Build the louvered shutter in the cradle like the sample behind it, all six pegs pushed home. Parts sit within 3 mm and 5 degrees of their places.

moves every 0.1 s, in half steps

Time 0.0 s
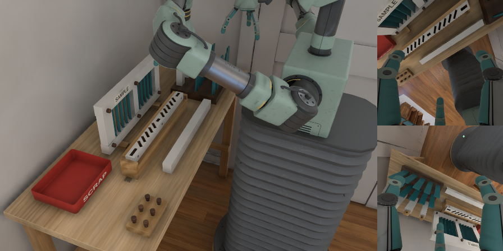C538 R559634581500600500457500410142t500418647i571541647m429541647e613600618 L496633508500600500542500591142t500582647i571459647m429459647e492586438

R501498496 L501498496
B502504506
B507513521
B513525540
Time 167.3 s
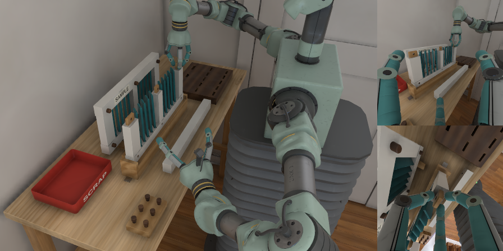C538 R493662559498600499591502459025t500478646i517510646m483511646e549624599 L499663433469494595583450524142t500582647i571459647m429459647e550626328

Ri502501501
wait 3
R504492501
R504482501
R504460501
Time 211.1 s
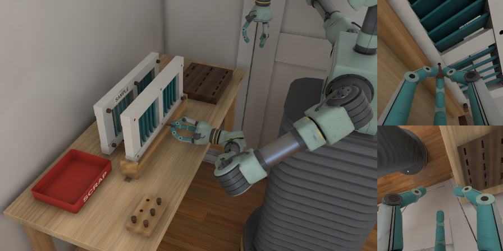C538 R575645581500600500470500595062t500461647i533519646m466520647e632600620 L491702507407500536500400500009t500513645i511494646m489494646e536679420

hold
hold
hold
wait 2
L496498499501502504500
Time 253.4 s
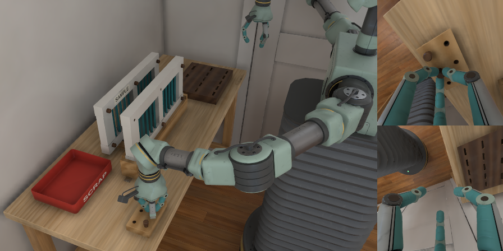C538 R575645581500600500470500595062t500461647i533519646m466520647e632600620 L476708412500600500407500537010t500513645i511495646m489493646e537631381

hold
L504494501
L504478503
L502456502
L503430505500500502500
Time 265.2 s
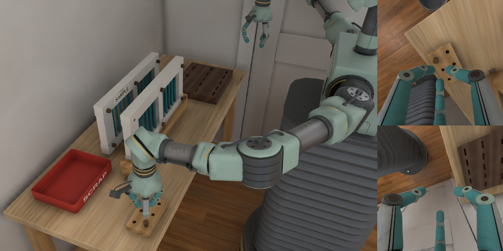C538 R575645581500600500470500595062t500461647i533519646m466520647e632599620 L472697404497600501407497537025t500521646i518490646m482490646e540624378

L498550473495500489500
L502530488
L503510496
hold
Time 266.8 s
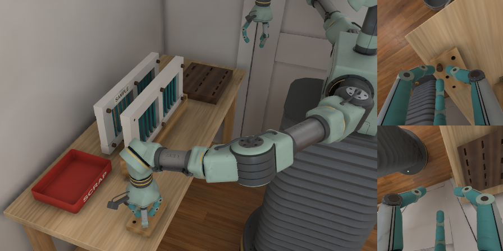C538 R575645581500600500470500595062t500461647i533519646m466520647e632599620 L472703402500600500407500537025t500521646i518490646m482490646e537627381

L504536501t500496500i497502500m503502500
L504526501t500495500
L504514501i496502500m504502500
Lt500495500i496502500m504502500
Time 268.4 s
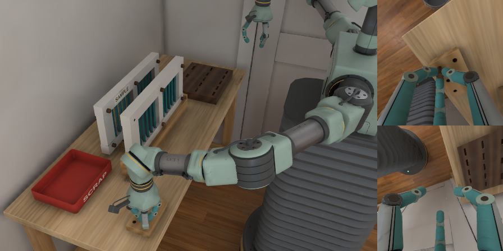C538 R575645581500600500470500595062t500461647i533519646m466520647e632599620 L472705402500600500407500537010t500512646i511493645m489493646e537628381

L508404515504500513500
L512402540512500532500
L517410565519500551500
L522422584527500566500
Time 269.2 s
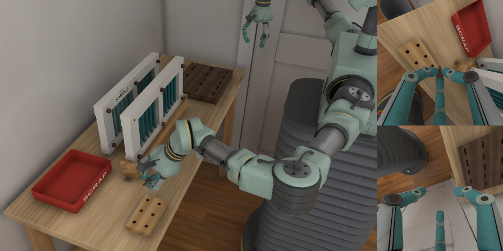C538 R575644581500600500470500595062t500461647i533519646m466520647e632599620 L474682422448583519423444531010t500512645i511493645m489493645e555626363

L524438602531502577500
L524440602532502575500
Re496502499 L524440602530504575500e500532502
L524440602531504577500e484542514
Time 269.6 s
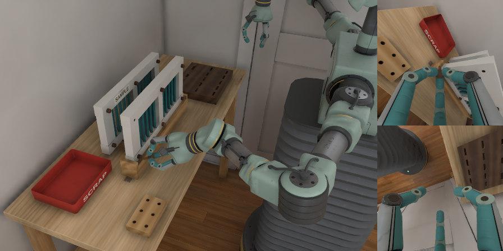C538 R575645581500600500470500595062t500461647i533519646m466520647e632599620 L477673437421554530450416520010t500512645i511493645m489493645e559629360

L522440602531502579500e466552527
L513442605533502579500
L501444607533502577500
L483460594528502560500
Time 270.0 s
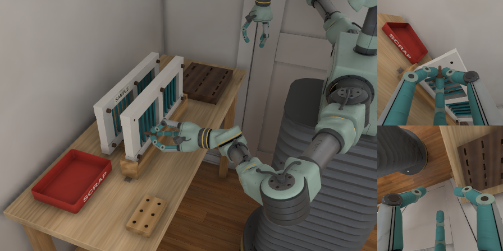C538 R575644581500600500470500595062t500461647i533519646m466520647e632600620 L477664453408515536487401506010t500512645i511493645m489493645e553637365

L463480574518502541500
L463494545
L475500523
L489500508501500504500
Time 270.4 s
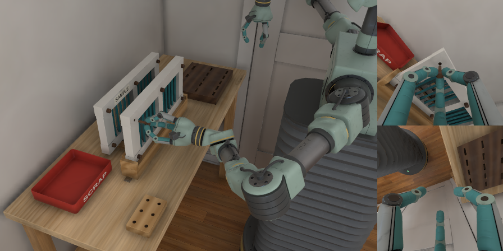C538 R575645581500600500470500595062t500461647i533519646m466520647e632600620 L472663460407501537500400500010t500512645i511493645m489493645e546644373

L498498502
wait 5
L502498498
hold
hold
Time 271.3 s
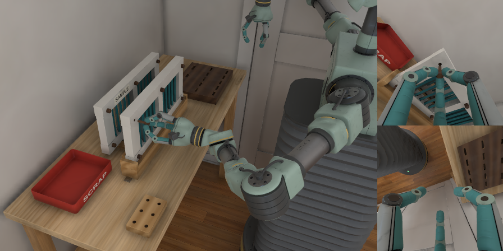C538 R575645581500600500470500595062t500461647i533519646m466520647e632600620 L472663460407500537500400500010t500512645i511493645m489493645e545644373

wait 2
L500498500
L496496501
L491496505
L489496505502498502500
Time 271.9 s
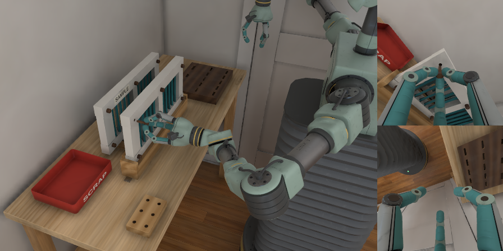C538 R575645581500600500470500595062t500461647i533519646m466520647e632600620 L471663461407500537500400500010t500512645i511493645m489493645e545644374

L489496507
L489498505
L489496505
L489498505
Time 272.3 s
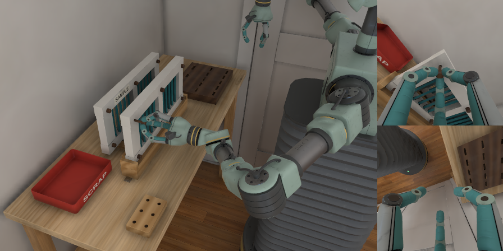C538 R575645581500600500470500595062t500461647i533519646m466520647e632600620 L469663461407499536501400500010t500512645i511493645m489493645e544645375

L489496505
L489496507
L489496505
L489498505
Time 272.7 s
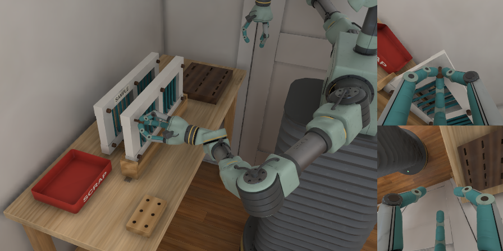C538 R575645581500600500470500595062t500461647i533519646m466520647e632600620 L467663462407499536501400500010t500512645i511493645m489493645e543645376

L489498505
L489496505
L491496505
hold
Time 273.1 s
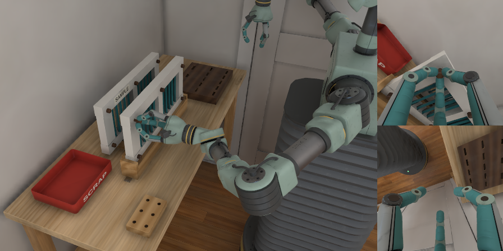C538 R575645581500600500470500595062t500461647i533519646m466520647e632600620 L465663463407499536501400500010t500512645i511493645m489493645e542645377

Li475516480m525516480
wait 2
Lt500482490i478513484m522514484
Lt500492496i490506494m510506494
Lt500501500i501500500m499500500
Lt500502500i501499500m499499500
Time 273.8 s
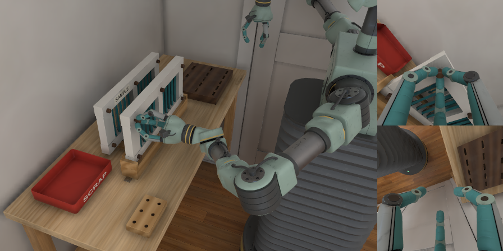C538 R575645581500600500470500595062t500461647i533519646m466520647e632600620 L465663463407499536501400500012t500514646i512493646m488493646e542645377

Lt500503500i502499500m498499500
Lt500503500i503498500m497498500
hold
Lt500502500
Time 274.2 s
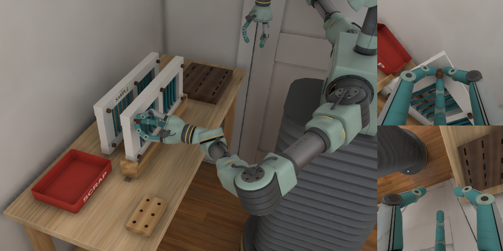C538 R575645581500600500470500595062t500461647i533519646m466520647e632600620 L465663463407499536501400500019t500517646i515491646m485491646e542645377

Lt500502500i502499500m498499500
Lt500502500
Lt500502500
Lm499499501
Li501499501
L504498499
L507498497
L511498495
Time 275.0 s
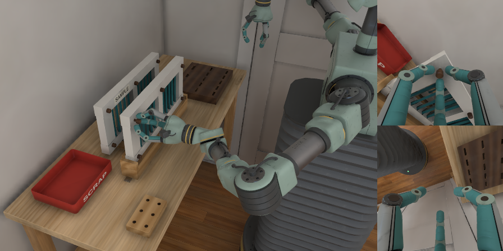C538 R575645581500600500470500595062t500461647i533519646m466520647e632600620 L465663463407499536501400500025t500520646i518489647m483489647e542645377

L515496494500502500500
L521496493
L526496490498502498500
L524498489
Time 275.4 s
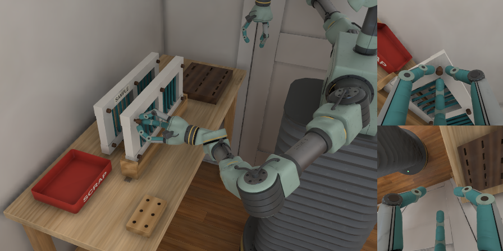C538 R575645581500600500470500595062t500461647i533519646m466520647e632600620 L468663462407500537500400500025t500520646i518489647m483489647e543645376

L517498492
hold
Lt500499501i497502500m503502500
Lt500496501i495503500m505503500
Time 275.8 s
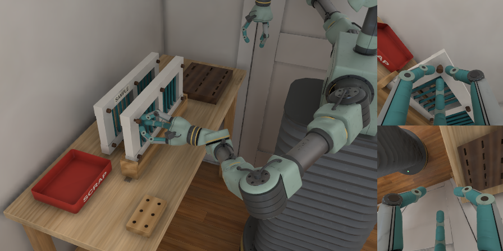C538 R575645581500600500470500595062t500461647i533519646m466520647e632600620 L469663461407500537500400500023t500520647i517490647m484490647e544645374

Lm505503500
Lt500494500i495503500m505503500
Lt500494500i495503500m505503500
Lt500494500i495503500m505503500
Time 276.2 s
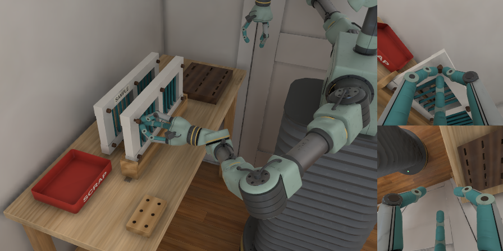C538 R575645581500600500470500595062t500461647i533519646m466520647e632600620 L469663461407500537500400500011t500514647i512493647m489493647e544645374

Lt500494499i495503499m505504499
Lt500494499i495503499m505504499
Lt500495500i495503500m505503500
L498496502t500498499i497502498m503502498
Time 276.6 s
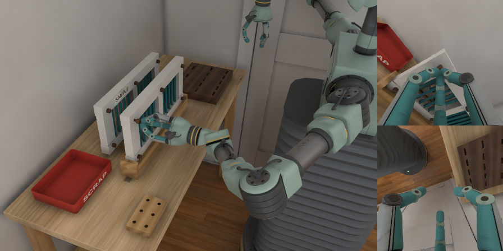C538 R575645581500600500470500595062t500461647i533519646m466520647e632600620 L469663461407500537500400500000t500508647i507496648m493496648e544645374

L491496505t500496498i494504497m506504497
L485496506t500495497i493504496m507504496
L483496508
L487496506
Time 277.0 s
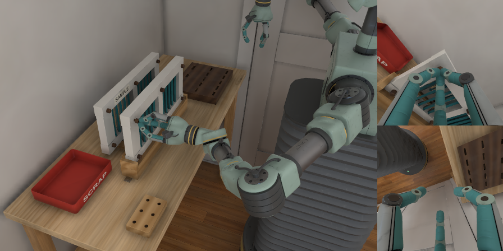C538 R575645581500600500470500595062t500461647i533519646m466520647e632600620 L467663462407500537500400500000t500508647i506496647m494497647e543645375

Li494503497
hold
hold
hold
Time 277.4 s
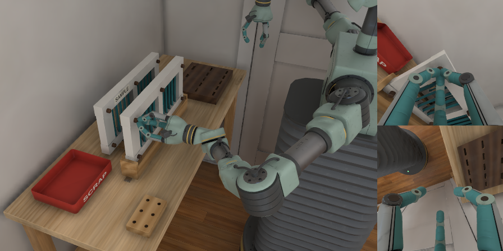C538 R575645581500600500470500595062t500461647i533519646m466520647e632600620 L466663463407500537500400500000t500508647i506496647m494497647e543645376

L504498499
L507498497
L515498494
L526496490
L547492482
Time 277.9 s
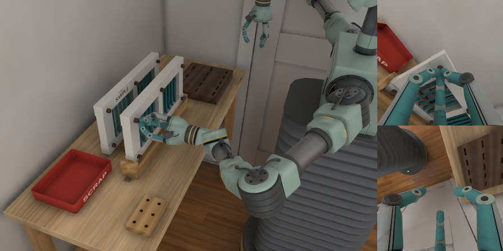C538 R575645581500600500470500595062t500461647i533519646m466520647e632600620 L468663462407500537500400500000t500508647i506496647m494497647e544645375

L571488472t500495498e529486466
L596484461t500499499i498501498m502501498
L614480453t500500499i500500499m500500499
L611480457t500511499i509494499m490494499
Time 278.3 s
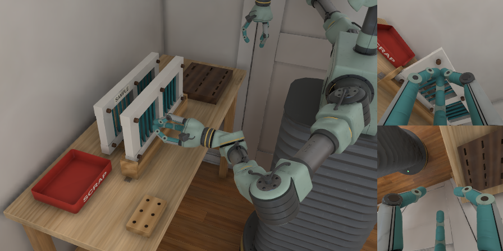C538 R575645581500600500470500595062t500461647i533519646m466520647e632600620 L482661456407500537500400500001t500509647i507496647m493496647e549643369

L596482463t500519500i517490500m483490500
L564486477t500518500
L536490487
hold
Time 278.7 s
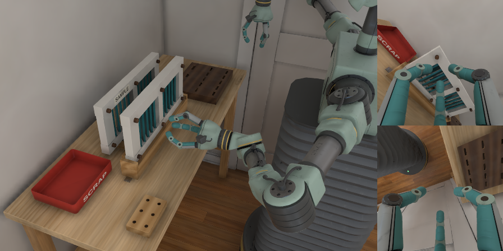C538 R575645581500600500470500595062t500461647i533519646m466520647e632600620 L491659452407500537500400500038t500528646i523486647m477487647e555641364

hold
hold
hold
hold
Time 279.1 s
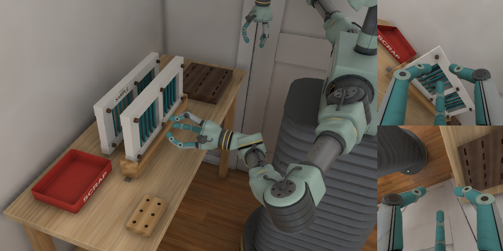C538 R575645581500600500470500595062t500461647i533519646m466520647e632600620 L492659452407500537500400500040t500528646i524486647m476486647e556641363

hold
hold
L502498500
hold
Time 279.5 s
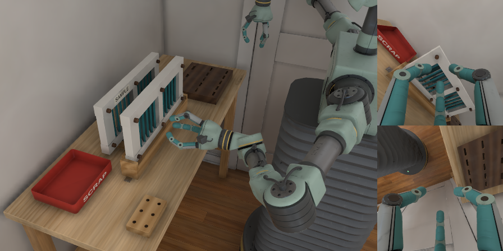C538 R575645581500600500470500595062t500461647i533519646m466520647e632600620 L492659452407500537500400500040t500528646i524486647m476486647e556641363

done
